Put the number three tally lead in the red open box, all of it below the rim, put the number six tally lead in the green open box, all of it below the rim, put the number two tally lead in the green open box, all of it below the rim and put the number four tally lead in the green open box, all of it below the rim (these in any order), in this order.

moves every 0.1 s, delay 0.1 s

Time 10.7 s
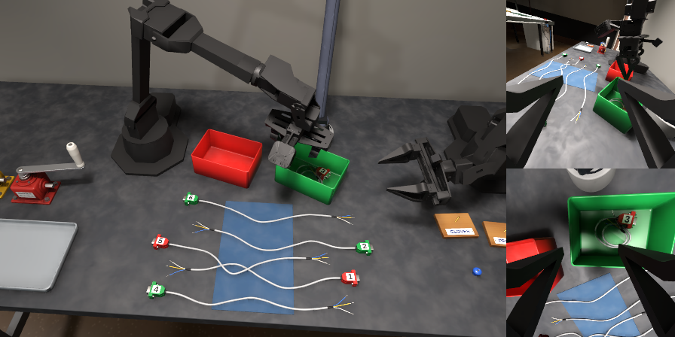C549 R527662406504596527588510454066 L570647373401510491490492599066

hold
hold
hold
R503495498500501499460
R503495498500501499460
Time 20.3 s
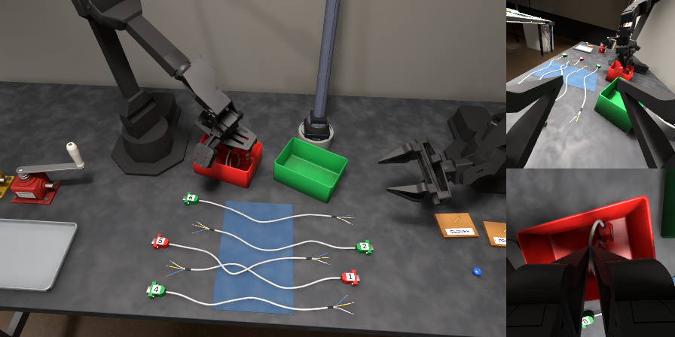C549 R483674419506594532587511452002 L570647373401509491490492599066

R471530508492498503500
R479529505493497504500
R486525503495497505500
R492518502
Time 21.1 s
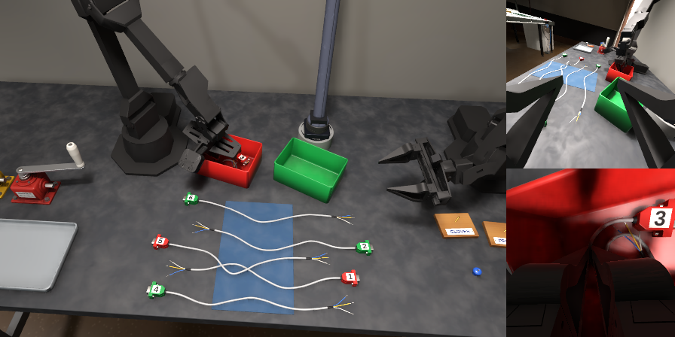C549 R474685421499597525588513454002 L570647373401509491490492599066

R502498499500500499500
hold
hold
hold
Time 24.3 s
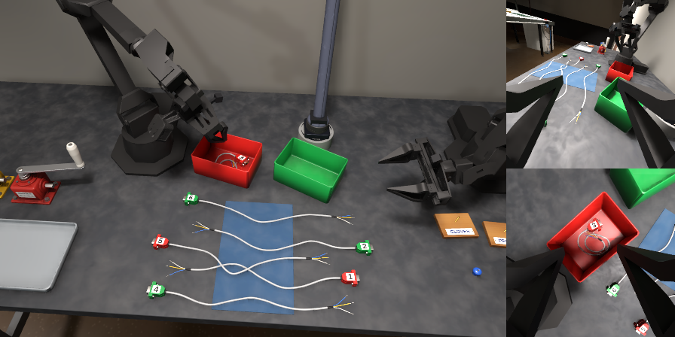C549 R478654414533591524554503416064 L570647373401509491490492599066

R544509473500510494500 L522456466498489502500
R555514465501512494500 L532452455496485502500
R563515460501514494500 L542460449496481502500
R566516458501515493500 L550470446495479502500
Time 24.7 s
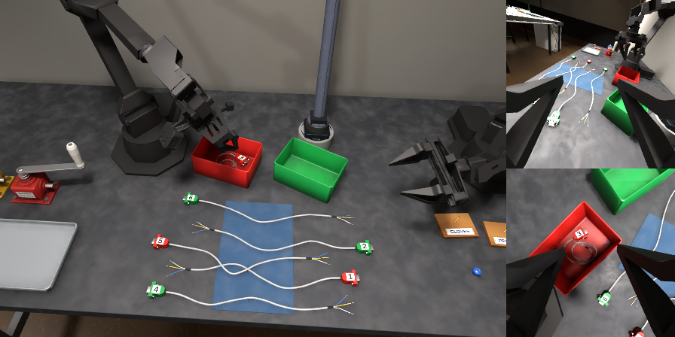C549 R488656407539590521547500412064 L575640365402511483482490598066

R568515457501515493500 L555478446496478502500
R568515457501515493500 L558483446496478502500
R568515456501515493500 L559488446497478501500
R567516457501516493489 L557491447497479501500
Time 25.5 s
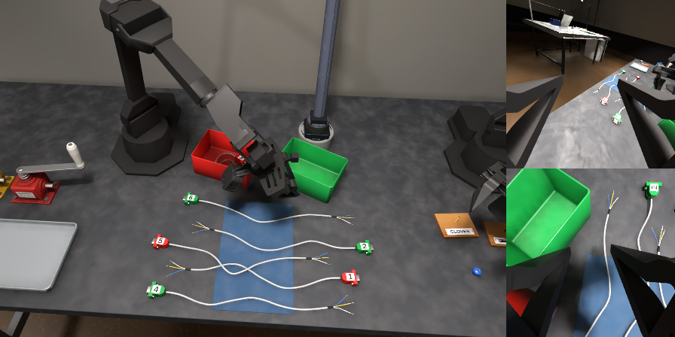C549 R526669381554584508515500401044 L605635334418509443443492582066

R511525494
R505514498500503498500 L502494495
hold
hold
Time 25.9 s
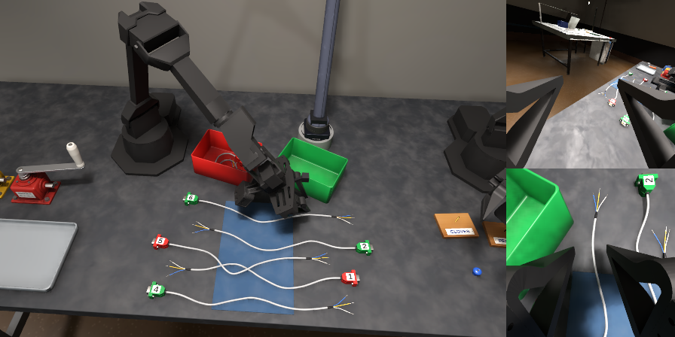C549 R532678377558582505508500400038 L608636331420509440440492579066

R499507499500499498500
R497514498501498497500
R496520496501498497500
R496521496
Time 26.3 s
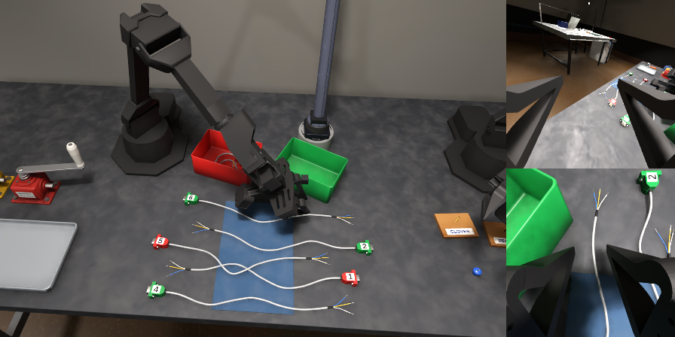C549 R532681378559581506510500400038 L608636331420509440440492579066

R497520497
R498518498501501499500
R499512498
R499507498
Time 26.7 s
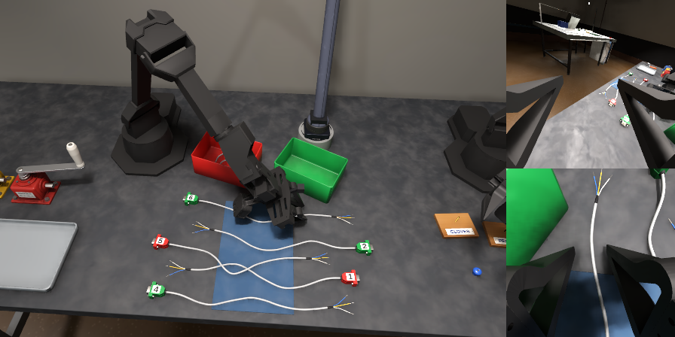C549 R531687377560580507510501401038 L608636331420509440440492579066

R499504499500501500462
hold
hold
hold
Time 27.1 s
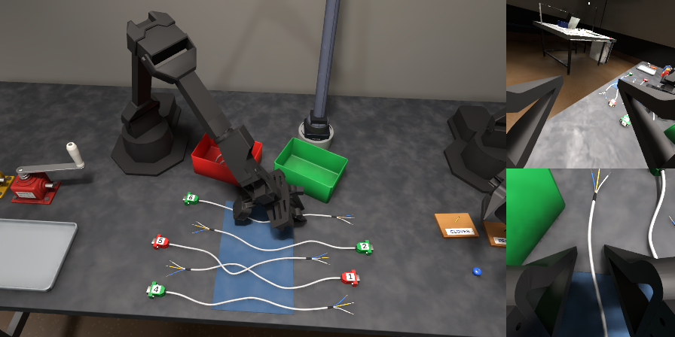C549 R531688376561579506510500400028 L608636331420509440440492579066

R499504502
hold
hold
hold
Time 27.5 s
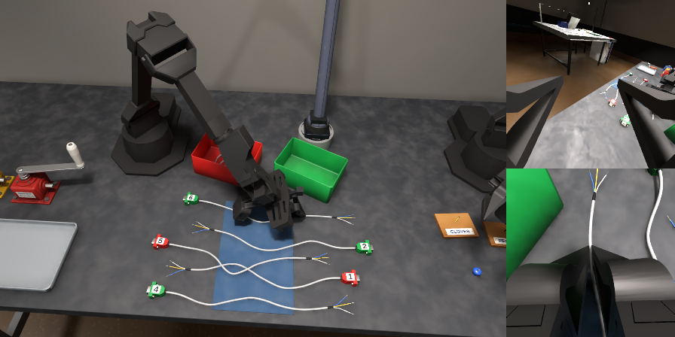C549 R531688376561579506509500400002 L608636331420509440440492579066

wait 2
R499483502501501501500
R497463502501502501500
R484448504500503501500
R472434504497504498500
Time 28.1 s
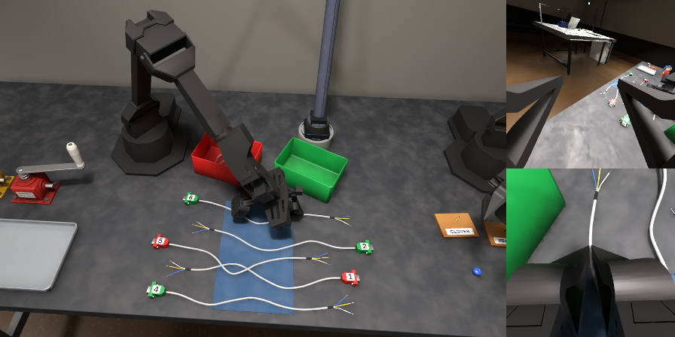C549 R529686377558581508507505400002 L608636331420509440440492579066

R458432505496505497500
R449437506496506497500
R445440508496507497500
R443443509497507498500
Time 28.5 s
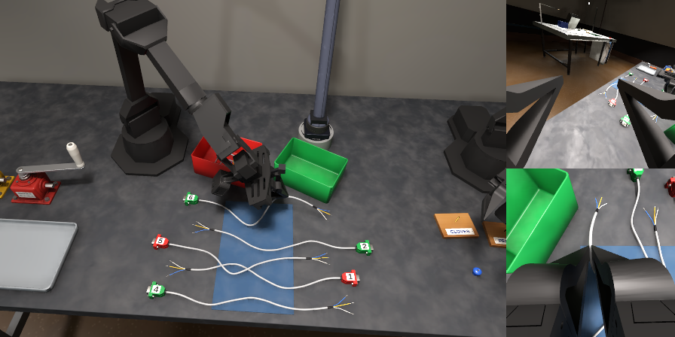C549 R517670379558581503501503400002 L608636331420509440440492579066

R442443509497507498500
R442445509497507498500
R442446510497508498500
R442446510497508499500
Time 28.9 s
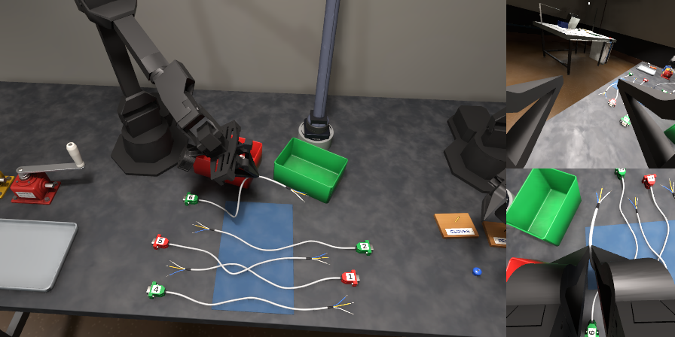C549 R500655382559581498494503400002 L608636331420509440440492579066

R442445510497508499500
R443443509497507499500
R443443508498507499500
R443442508497507499500
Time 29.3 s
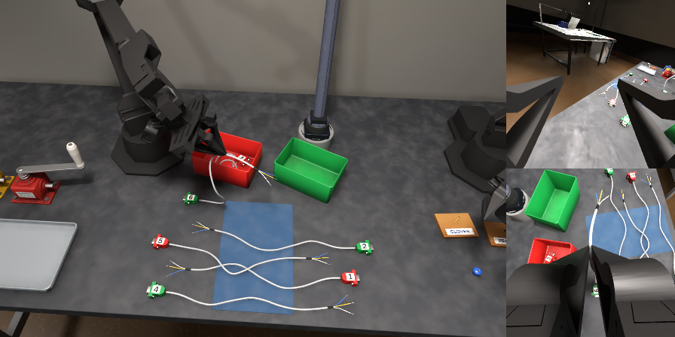C549 R482640386558581494486503401002 L608636331420509440440492579066

R444442508497508499500
R448441509496508500500
R460437507
R474434504
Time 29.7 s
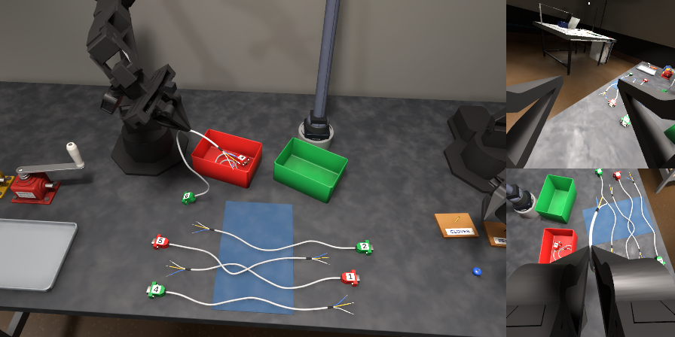C549 R465625388557582489478502402002 L608635331420509440440492579066

R486439501
R496446500
R509449502499500499500
R521447504500499498500
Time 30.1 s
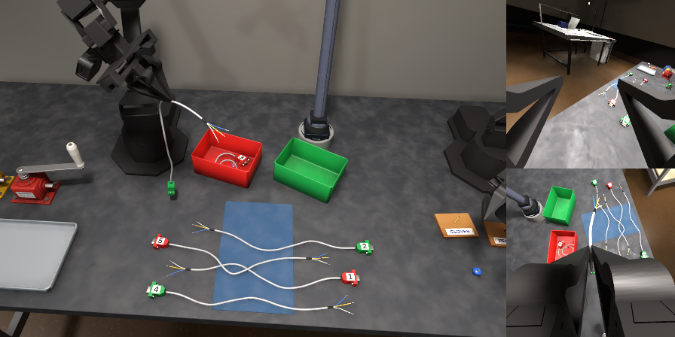C549 R460607389556581486476500403002 L608635331420509440440492579066

R531443507
R535443509499496499500
R540455510499496499500
R544469512499495499500
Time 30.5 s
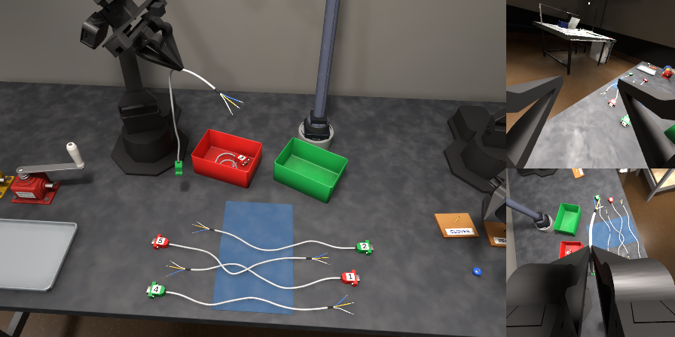C549 R469591391558581487477501403002 L608635331420509440440492579066

R552483513499495498500
R561491514499495498500
R567494516499494497500
R570496519499494497500
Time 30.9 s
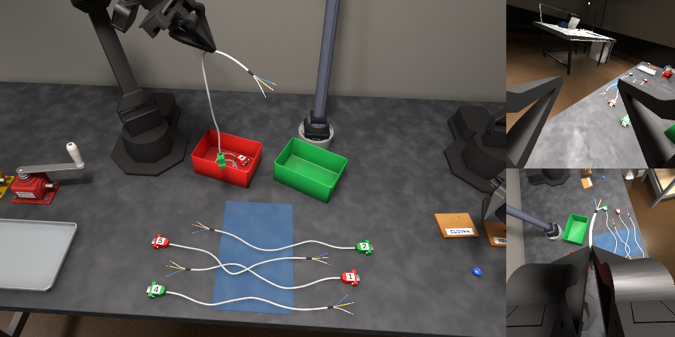C549 R484586395559580490480502402002 L608635331420509440440492579066

R570496520499494497500
R570496521499494497500
R570497521499494497500
R568497521499495497500
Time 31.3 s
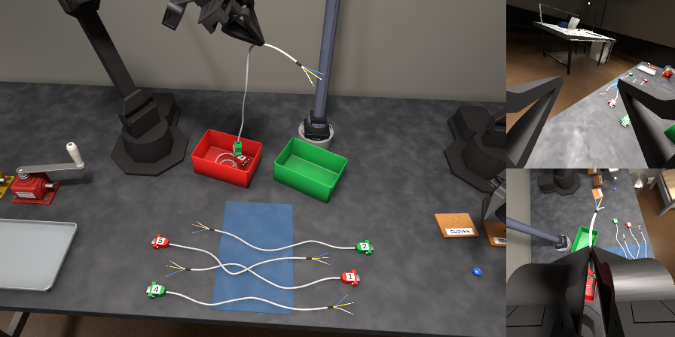C549 R506586400561579494486503401002 L608635331420509440440492579066

R559497518499495497500
R549496515
R541495512499497497500
R536495511500497497500
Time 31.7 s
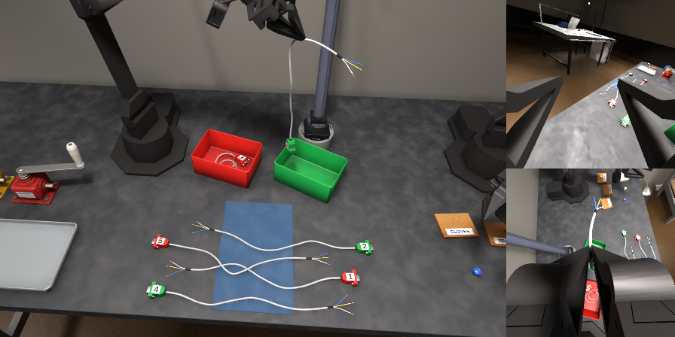C549 R523586405562578496490503401002 L608635331420509440440492579066

R532495509
R527495507
R519495505
R511494504499499498500
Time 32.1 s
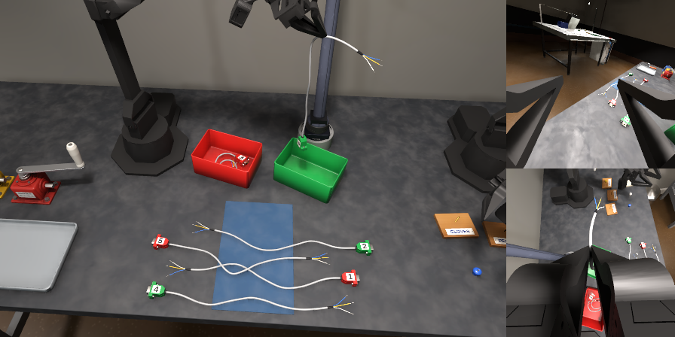C549 R533587408563578498492503400002 L608635331420509440440492579066

R505494502
hold
hold
R501494501
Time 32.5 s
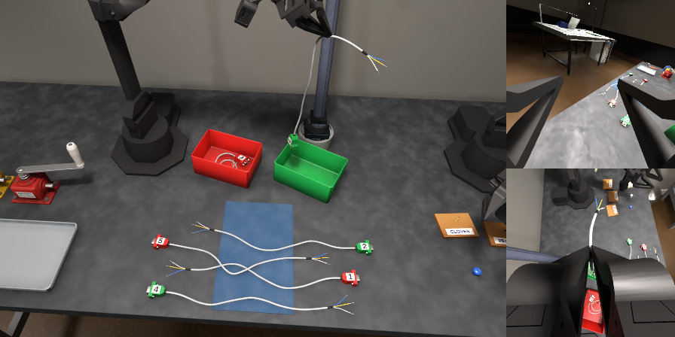C549 R534587408563578498493503400002 L608635331420509440440492579066

hold
hold
hold
hold
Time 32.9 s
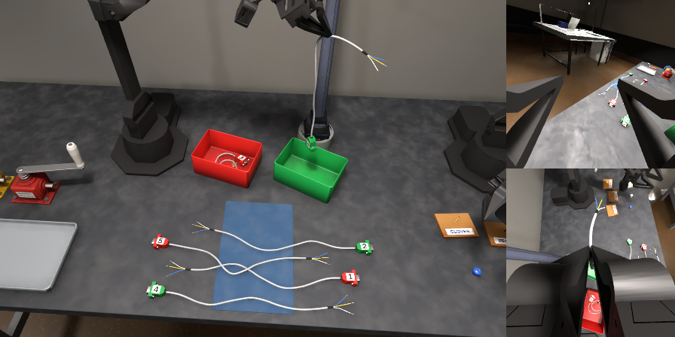C549 R534587408563578498493503400002 L608635331420509440440492579066

hold
hold
hold
hold
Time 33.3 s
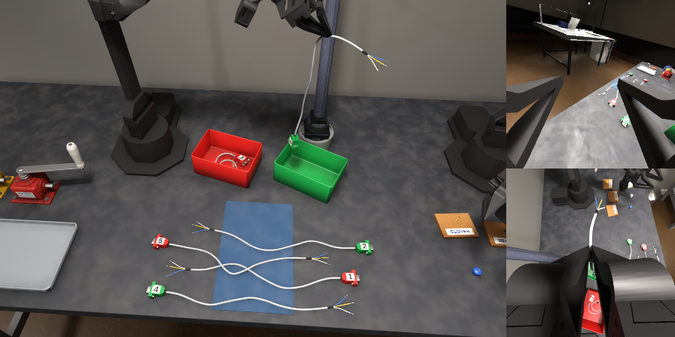C549 R534587408563578498493503400002 L608635331420509440440492579066

hold
hold
hold
hold
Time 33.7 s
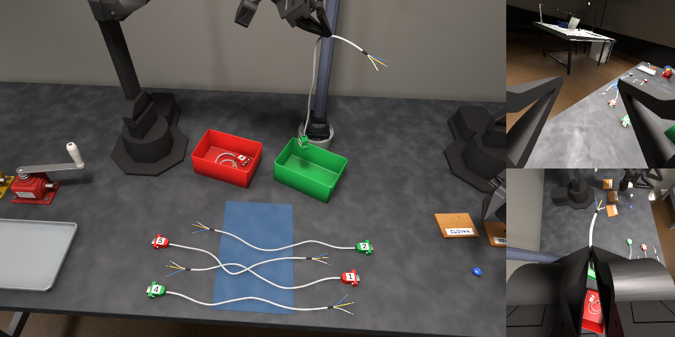C549 R534587408563578498493503400002 L608635331420509440440492579066

hold
hold
hold
hold
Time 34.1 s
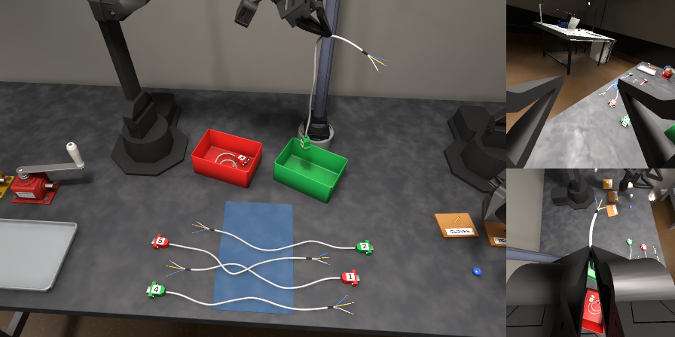C549 R534587408563578498493503400002 L608635331420509440440492579066

hold
hold
hold
hold
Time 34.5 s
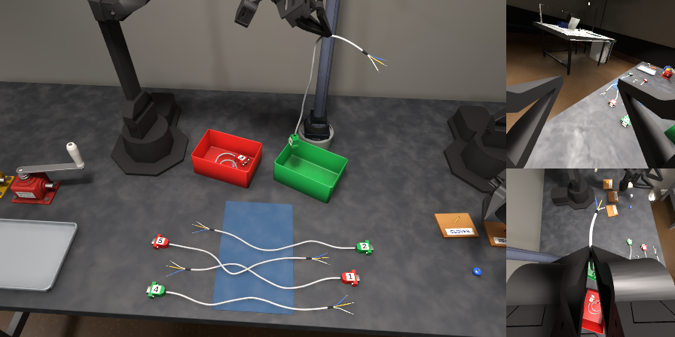C549 R534587408563578498493503400002 L608635331420509440440492579066

hold
hold
hold
hold
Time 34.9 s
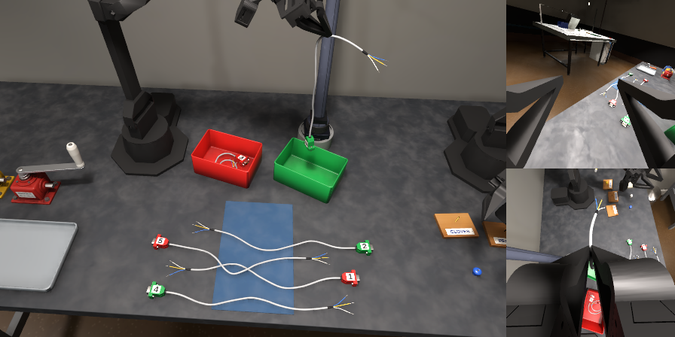C549 R534587408563578498493503400002 L608635331420509440440492579066

hold
hold
hold
hold
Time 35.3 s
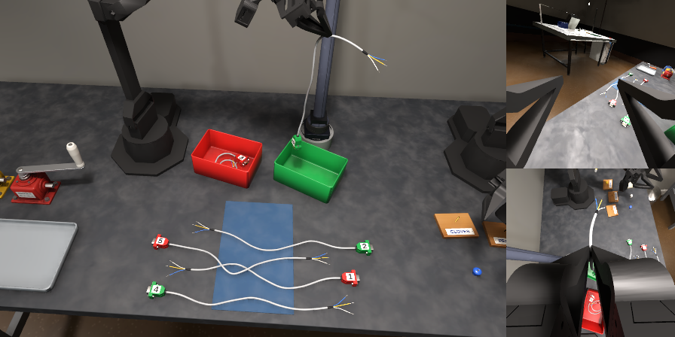C549 R534587408563578498493503400002 L608635331420509440440492579066

hold
hold
R491503497499502498500
R480513494499504498500
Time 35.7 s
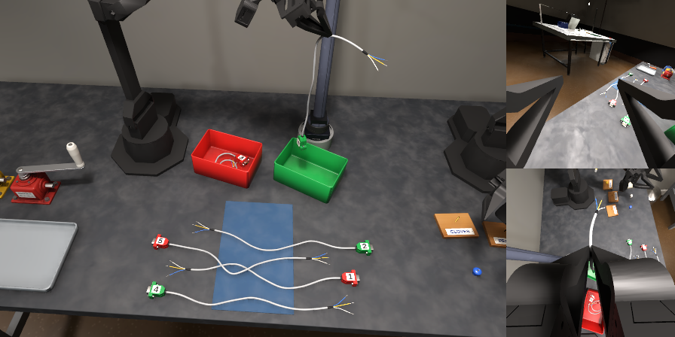C549 R534588408562578498493503400002 L608635331420509440440492579066

R464524495501506498500
R454528497502507496500
R463535499502507493500
R483539498501507489500
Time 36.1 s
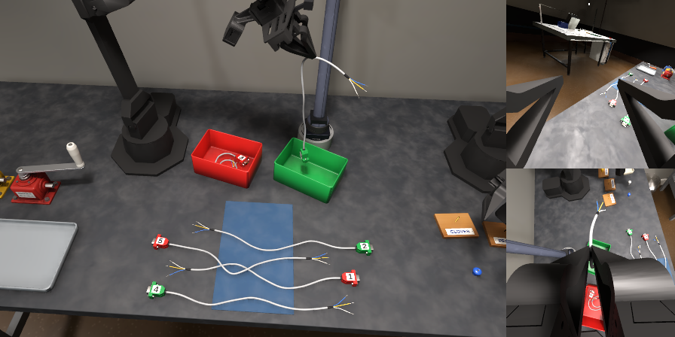C549 R526599406561579496487505401002 L608635331420509440440492579066

R513536494499507484500
R538530489497507480500
R556524486495506478500
R567525484496506479500
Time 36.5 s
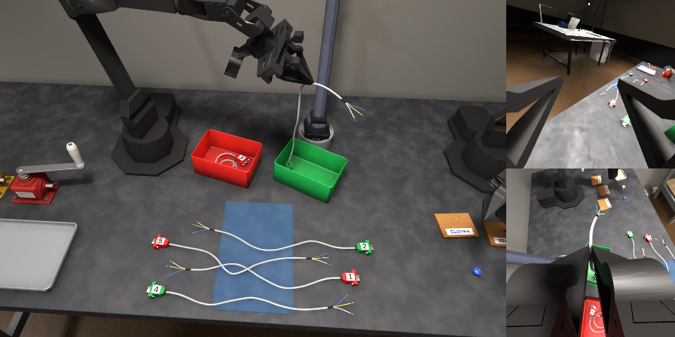C549 R531611404572569490481507402002 L608635331420509440440492579066

R571528483498506483500
R568530483500506487500
R557536486502505492500
R544542490504504496500
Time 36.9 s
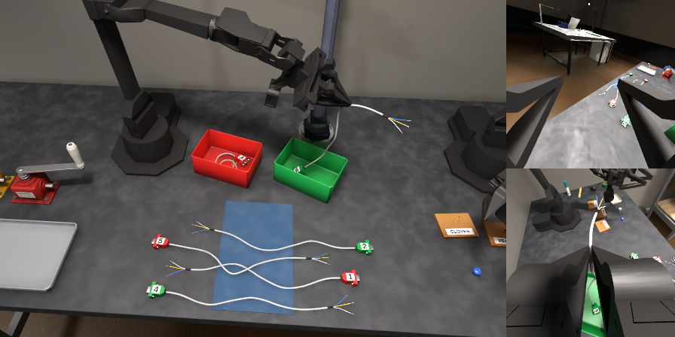C549 R551621398581556484475508403002 L608635331420509440440492579066

R521550498506502502500
R499553507507501507500
R475541517509499513500
R459527525511497517500
